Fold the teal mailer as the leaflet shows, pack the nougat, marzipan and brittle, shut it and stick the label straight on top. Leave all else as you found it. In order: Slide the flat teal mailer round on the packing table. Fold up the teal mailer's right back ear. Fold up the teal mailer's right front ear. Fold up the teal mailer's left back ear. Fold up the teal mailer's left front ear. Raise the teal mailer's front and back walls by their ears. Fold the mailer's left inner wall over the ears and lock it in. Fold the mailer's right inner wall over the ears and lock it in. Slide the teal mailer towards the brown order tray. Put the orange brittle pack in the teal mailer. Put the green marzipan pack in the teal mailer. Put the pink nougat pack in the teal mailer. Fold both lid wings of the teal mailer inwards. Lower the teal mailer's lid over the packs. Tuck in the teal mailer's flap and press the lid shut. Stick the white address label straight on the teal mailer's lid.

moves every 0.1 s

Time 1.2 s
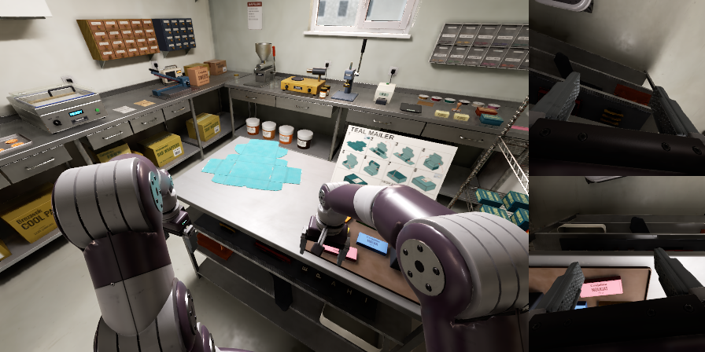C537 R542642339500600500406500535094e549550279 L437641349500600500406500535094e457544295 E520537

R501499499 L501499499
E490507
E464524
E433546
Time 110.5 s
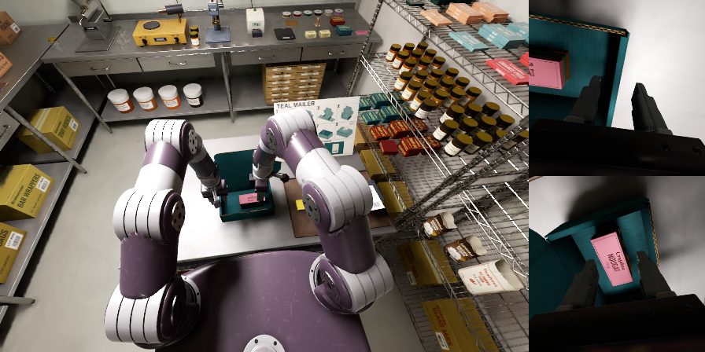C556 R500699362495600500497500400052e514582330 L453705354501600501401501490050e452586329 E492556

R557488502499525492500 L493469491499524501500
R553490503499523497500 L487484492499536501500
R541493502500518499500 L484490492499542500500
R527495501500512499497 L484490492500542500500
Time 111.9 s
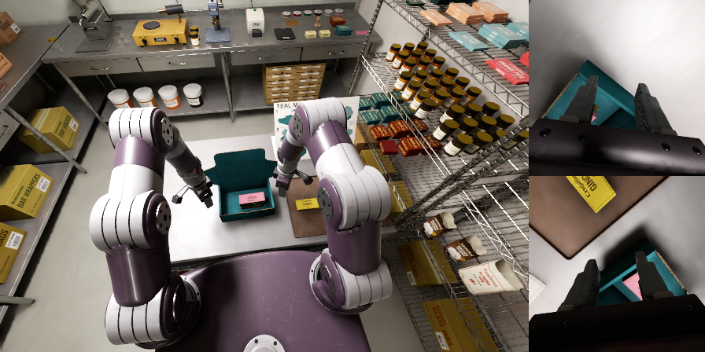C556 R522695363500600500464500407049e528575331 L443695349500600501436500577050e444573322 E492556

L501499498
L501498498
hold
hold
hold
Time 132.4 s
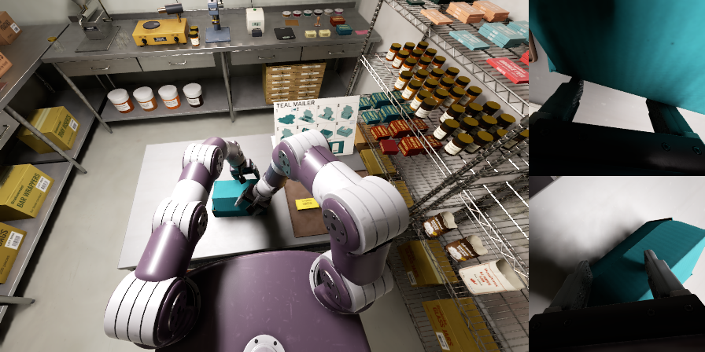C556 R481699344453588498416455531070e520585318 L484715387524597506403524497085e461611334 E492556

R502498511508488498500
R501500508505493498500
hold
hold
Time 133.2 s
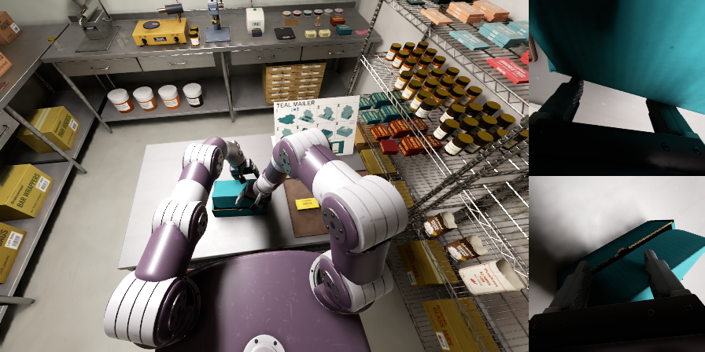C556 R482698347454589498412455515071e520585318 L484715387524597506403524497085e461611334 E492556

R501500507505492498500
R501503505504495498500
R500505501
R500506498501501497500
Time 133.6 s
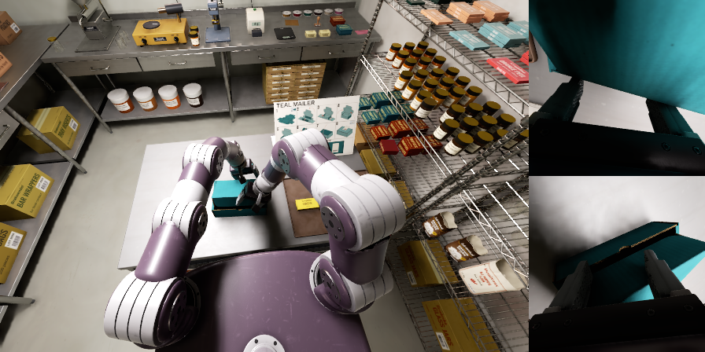C556 R483699348456590498410457506070e520586319 L484715387524597506403524497085e461611334 E492556

R500506497500503496500
R498504494495514495500
R496502492491524496500
R497504494493519499500
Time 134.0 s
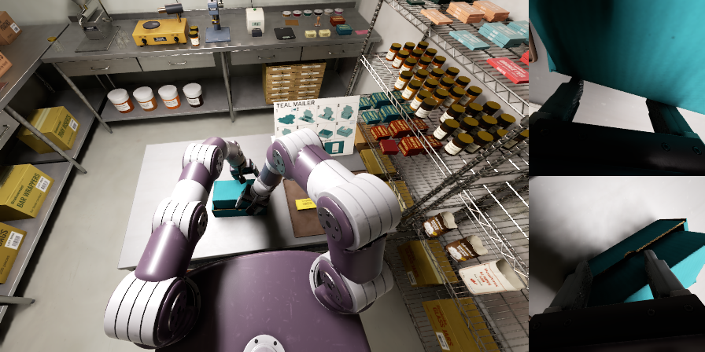C556 R482701345461592499411463525070e517585319 L484715387524597506403524497085e461611334 E492556

R498507498497509503500
R499509500499505503500
R500508500500503502500
R500505501
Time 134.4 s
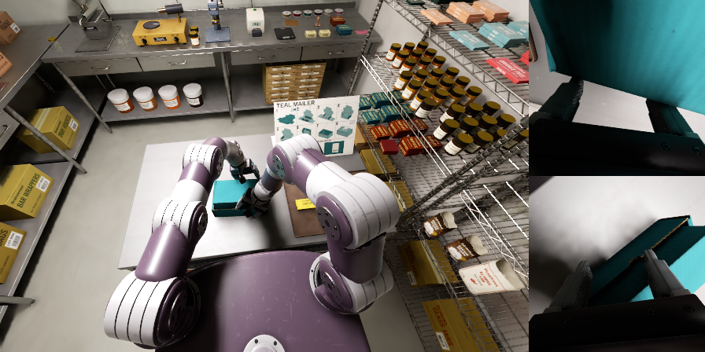C556 R481705343458591498414460532070e518589318 L484715387524597506403524497085e461611334 E492556

hold
R500499503500503500500
hold
R500499501501502500496
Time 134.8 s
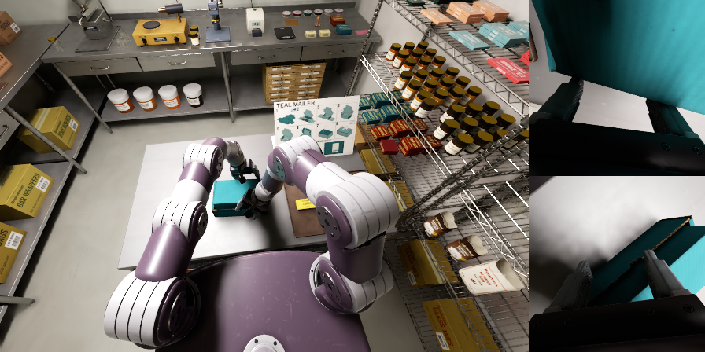C556 R481706343457590498414460533070e518590318 L484715387524597506403524497085e461611334 E492556

R500499493501501501500
R500496486501499500475 L499497496
R502483490503492493500 L496484499
R504470498505484485460 L490471501500499500496
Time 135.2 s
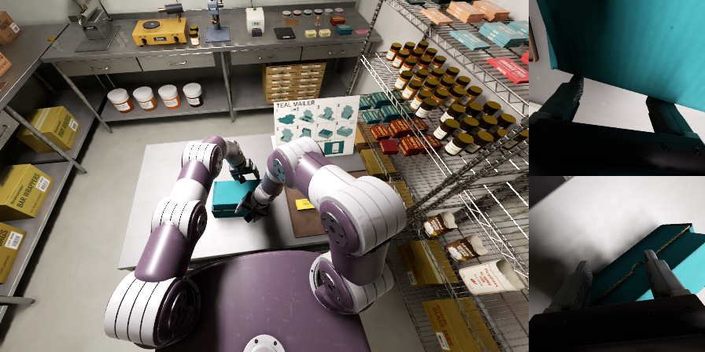C556 R481703339460592498411462527071e517586315 L483713386524597506403524496085e460608334 E492556

R505465505507481482460 L473466497499500503500
R504467510507481482479 L456468491498500507493
R500478522504486483500 L447475485498500509500
R499491534502493484500 L444482482497500510494
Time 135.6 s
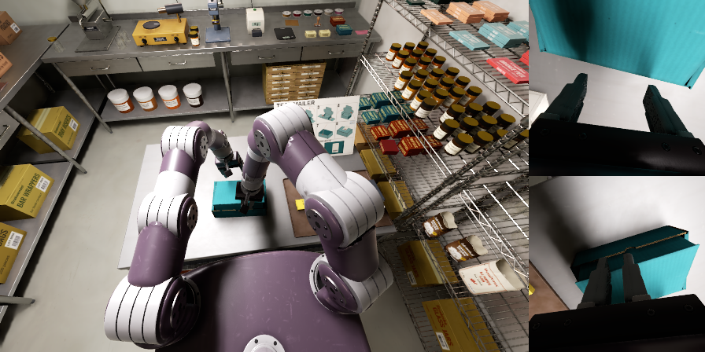C556 R483690345486599499401486500020e507570320 L467699384516599505401516496076e453593333 E492556

R501505534501497487500 L444486482497500511500
R502515525501499492500 L447487482497500511500
R502518512501500496500 L460489485497500508500
R502518500 L475492490498500505500
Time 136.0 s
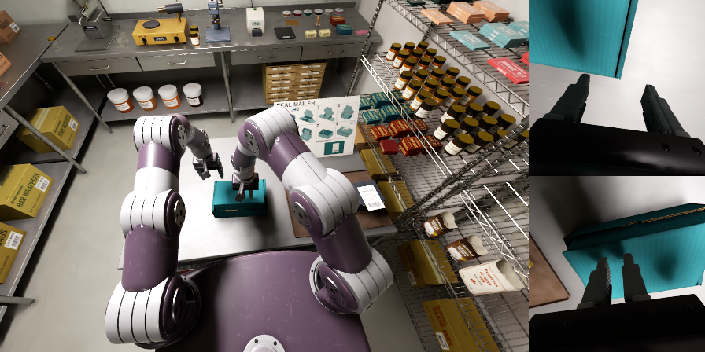C556 R484695356499600499400499498020e504578325 L445694377503600501400503496070e445584330 E492556

R501518495 L488496495499501504500
R501517496 L496498498
R501515496
R501513497
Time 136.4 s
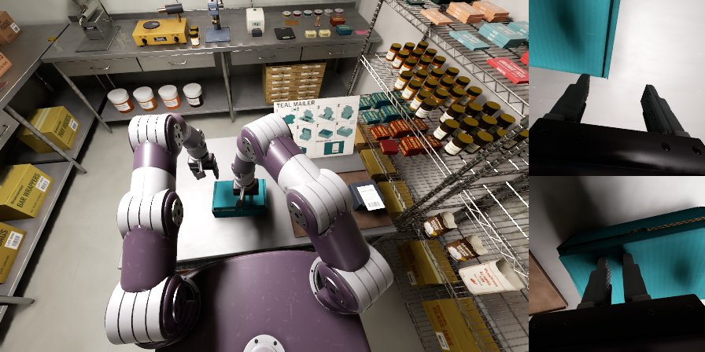C556 R484703355500600500400500498020e502584327 L442693377500600500400500497070e444584330 E492556

R501512498 L501500499
R501509498
R501508499
R501507499
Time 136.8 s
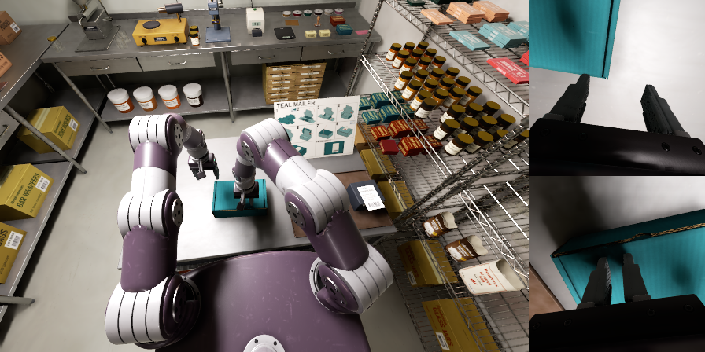C556 R484707354500600500400500498020e501588328 L442693376500600500400500497070e444584330 E492556

R501504499
hold
hold
R501502499
R501503499
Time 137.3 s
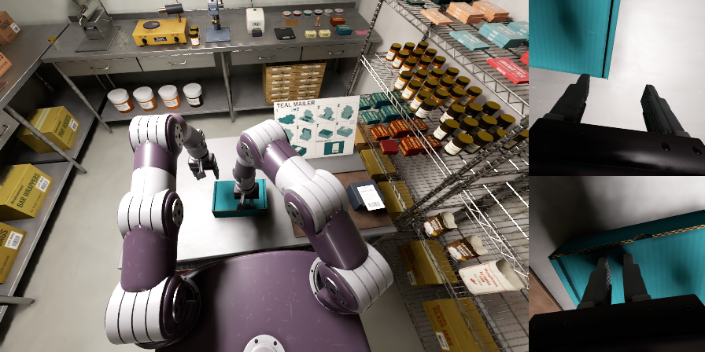C556 R484708354500600500400500498020e501588328 L442693377500600500400500497070e444584330 E492556

hold
hold
R501490500 L492500491500497500500
R500477501 L482500481500493500500
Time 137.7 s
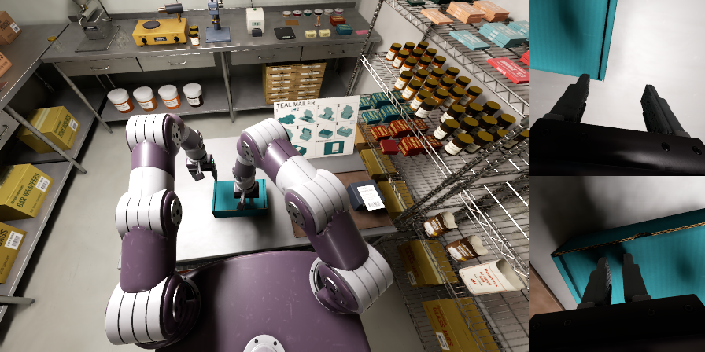C556 R484705354500600500400500498020e501587327 L439694374500600500400500493070e443583329 E492556

R500472501 L474499470500491500500
R500476500 L469499461500489500500
R500486499 L466500457500488500500
L466500457500488500500
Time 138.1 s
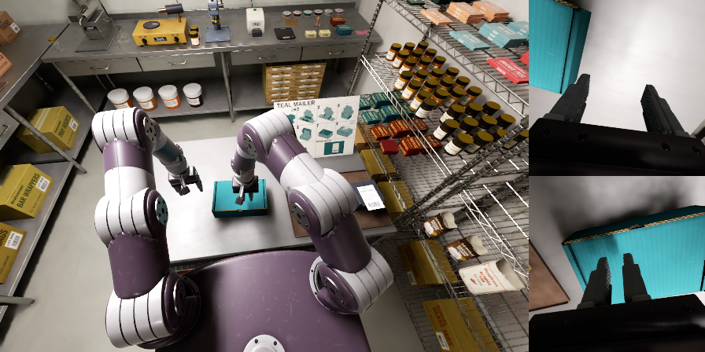C556 R484697355500600500400500498020e503580326 L425694358500600500403500477070e434576325 E492556

L466501458500487500500
L467501459500488500500
R501499500 L471500464499490500500
L477500470499491501500
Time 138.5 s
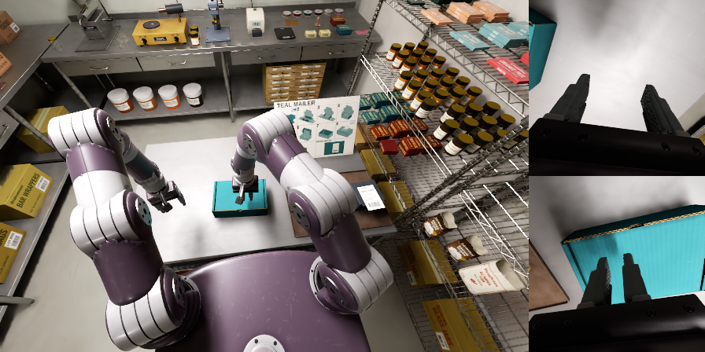C556 R484697355500600500400500498020e503580326 L411694342501600501408501460070e422572318 E492556

L485500480499494501500
L492499489500497500500
L497499495
hold
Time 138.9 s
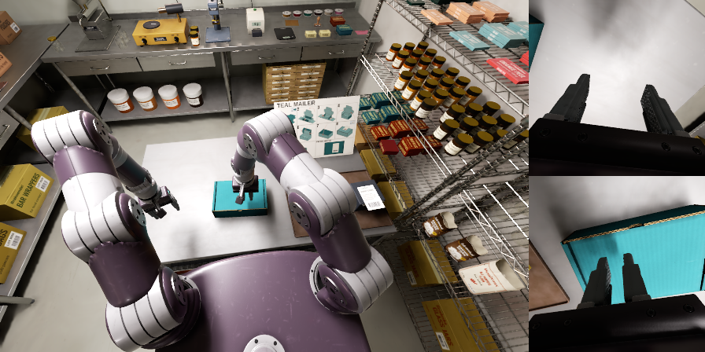C556 R484697355500600500400500498020e503580326 L407694337501600501410501457070e417571316 E492556

L501499499
hold
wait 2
R502499499
R503499499 L502499500
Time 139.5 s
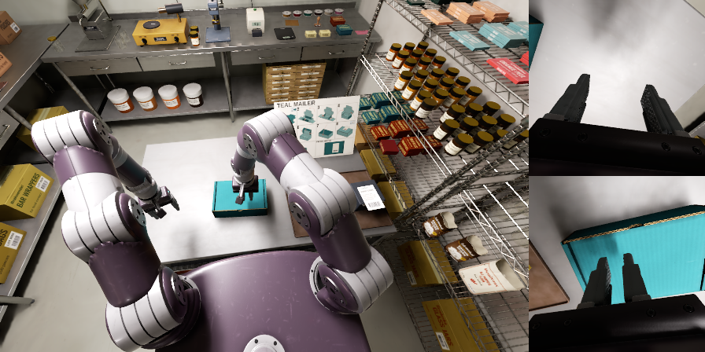C556 R484697355500600500400500498020e503580326 L407694337501600500410501457070e417571316 E492556

hold
R501499499
hold
hold
B497498500
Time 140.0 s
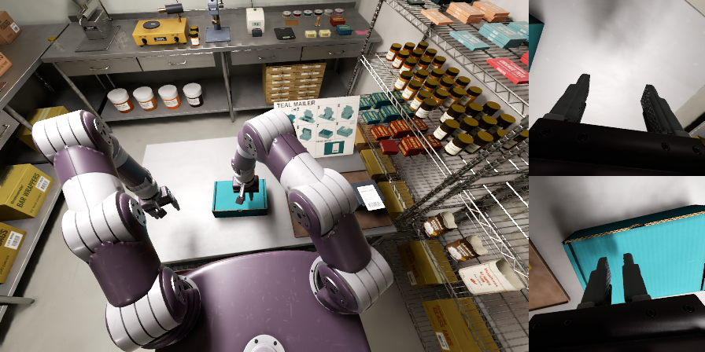C556 R484697355500600500400500498020e503580326 L408694337501600500410501457070e417571316 E492556

B486492500
B473484500
L505496494500500501500 B462478500
B456474499
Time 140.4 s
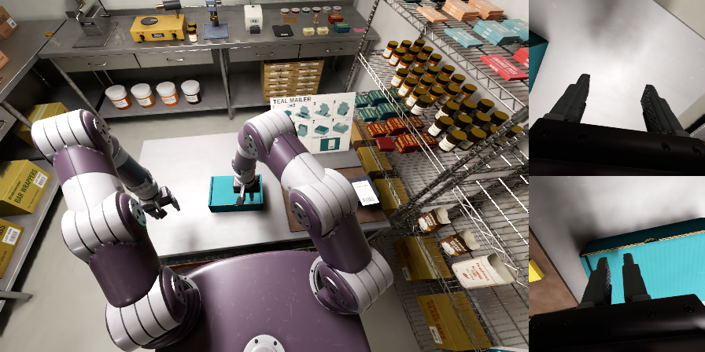C557 R485698353500600500400500498020e505579323 L409695336501600500410501457070e420570313 E492556

L503497497 B455473499
B460476500
B470483500
B484491500
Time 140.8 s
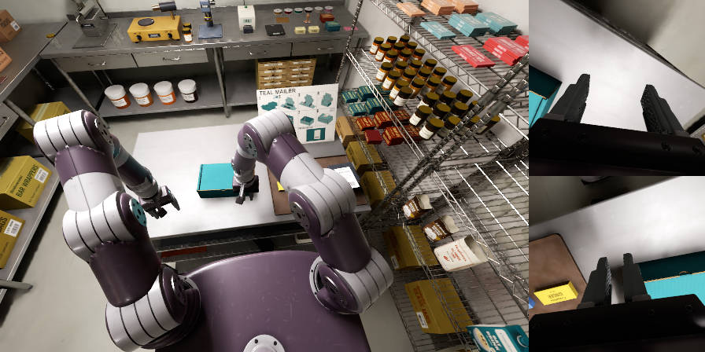C556 R483697357499600500400499498020e501580328 L406693339500600500410500456070e415571319 E492556

hold
hold
hold
hold
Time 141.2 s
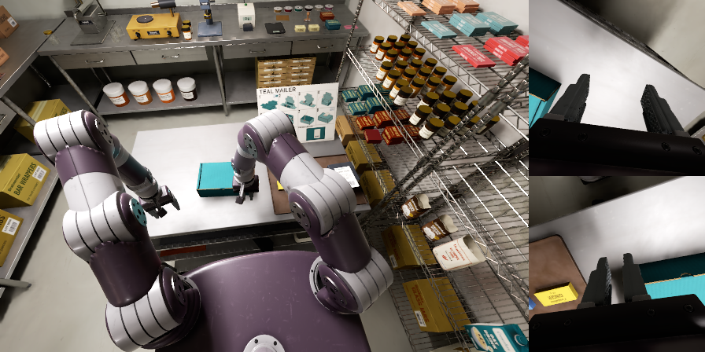C556 R484698355500600500400500498020e504580325 L408695337500600500410500457070e419571315 E492556

hold
hold
hold
L500500500
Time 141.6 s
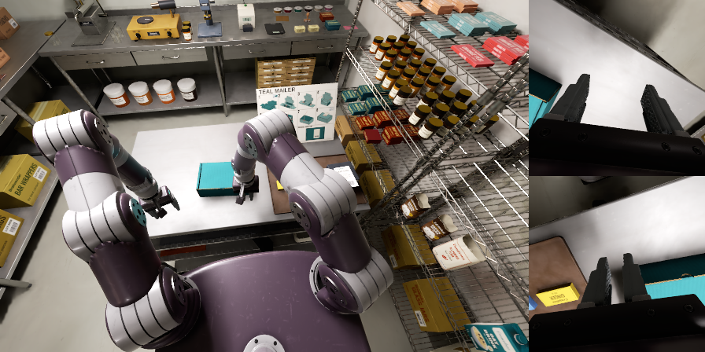C556 R484697355500600500400500498020e503580326 L407694338500600500410500457070e417571317 E492556

hold
hold
R516497500502504501500
R532495501504508503500
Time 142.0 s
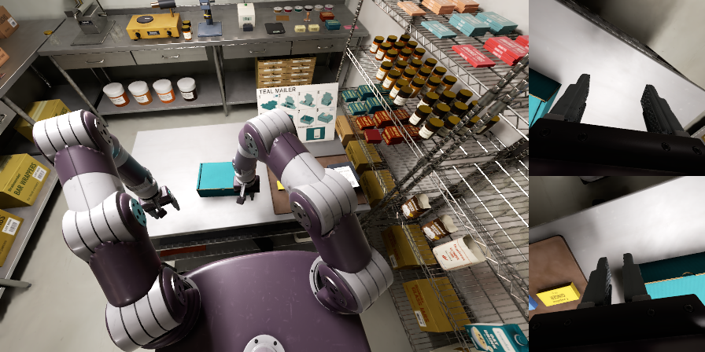C556 R487697355499600501400499500020e505578326 L408694337500600500410500457070e418571316 E492556

R547494498506512504500
R558493495508516504500
R563494495509519504500
R565495497509520503500
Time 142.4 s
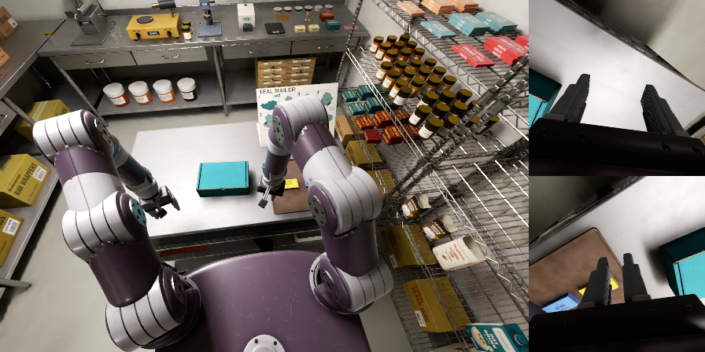C556 R509695354495599513403492523020e519571327 L407694337500600500410500457070e417571316 E492556

R566496498509521503500
R567497499510522502500
R567497500510523501500
R567497500510524500500
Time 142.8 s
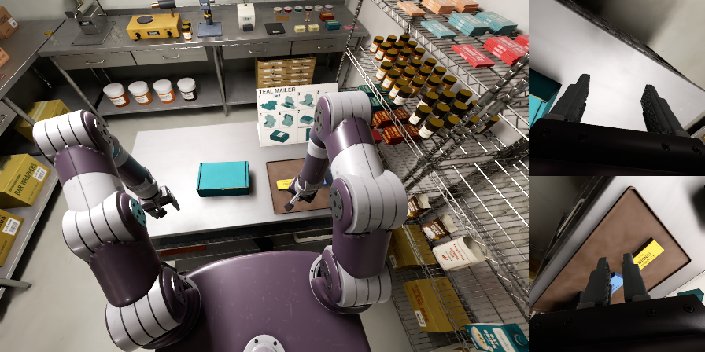C556 R538693354497596529416482551020e540569328 L407694337500600500410500457070e417571316 E492556

R568498500510524499500
R568498499510524498500
R568499498510524497500
R568499497511523496500
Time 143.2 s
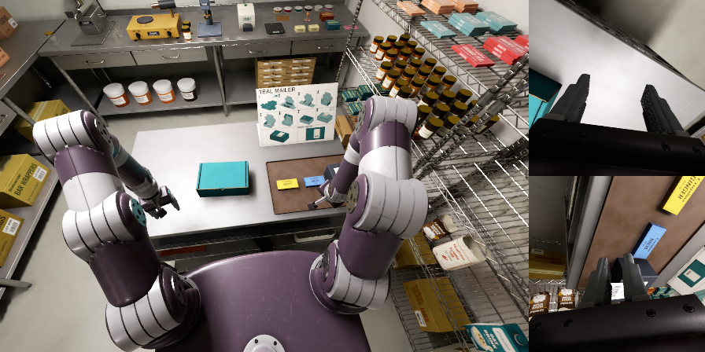C556 R567693353511590541438474574020e559571325 L407694337500600500410500457070e417571316 E492556

R567499497511522497500
R567499498512522498500
R567500500516520499500
R564500505519517502500
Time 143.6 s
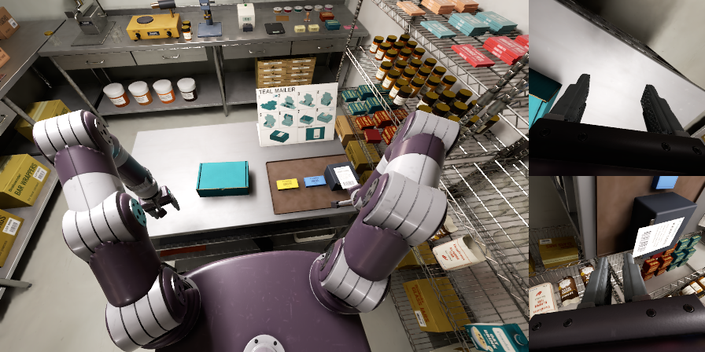C556 R597693352528581552463459583020e578577319 L407694337500600500410500457070e417571316 E492556

R550502508521512511500
R534505510522505518500
R514507513521498519500
R496508516520493518500
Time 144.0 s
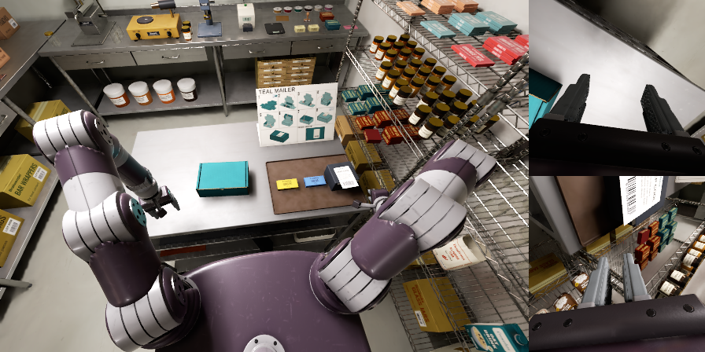C556 R612695357517566573483429568020e596588310 L407694338500600500410500457070e417571316 E492556

R481510516519490517500
R472511515518488515500
R471512511515488513500
R475511506511489510500
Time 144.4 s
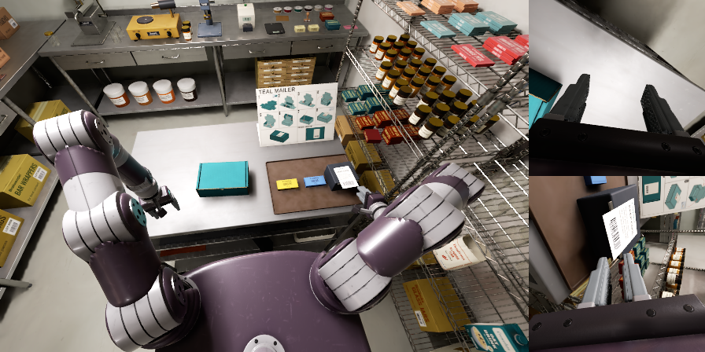C556 R603700364491546588492411546020e603605309 L407694338500600500410500457070e417571316 E492556

R484506502506493505500
hold
R498500499
hold
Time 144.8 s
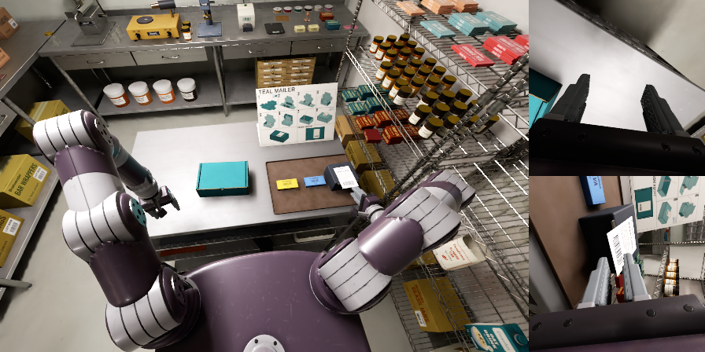C556 R599702364484541590493409540020e603610309 L407694338500600500410500457070e417571316 E492556

R499500500
R500506506
R500512512501499501500
R498511514
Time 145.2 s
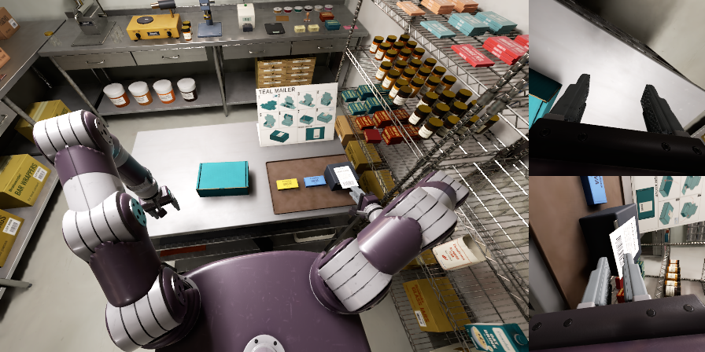C556 R599705368483540590493408540020e602613311 L407694338500600500410500457070e417571316 E492556

R497507513500499500500
R497503512
R497500510500500500480
R498499505
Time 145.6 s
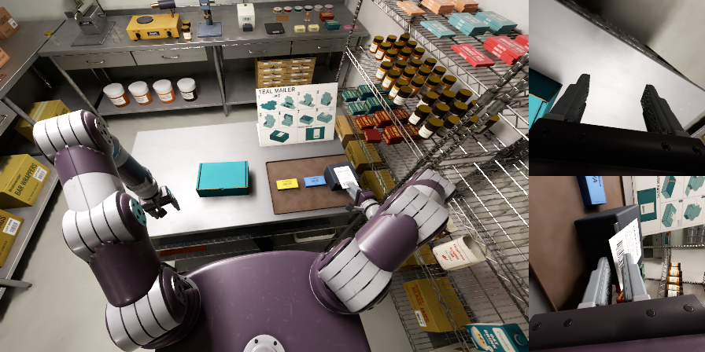C556 R598707373482540590493408540005e600616314 L407694337500600500410500457070e417571316 E492556

R500497501
R500498500
R500499500
R500501500498501500500
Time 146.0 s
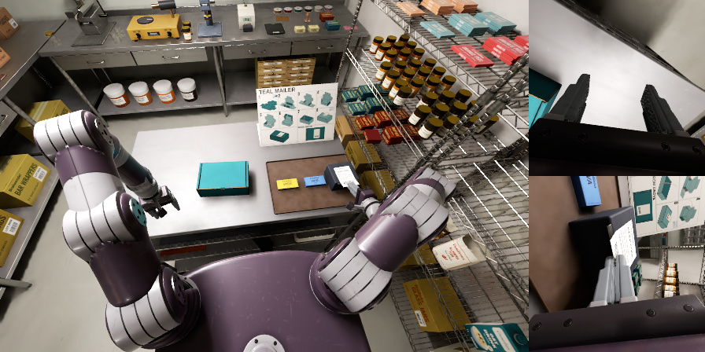C556 R598705374482539590493408538001e600615315 L407694338500600500410500457070e417571317 E492556

hold
R500503499
hold
R500502499
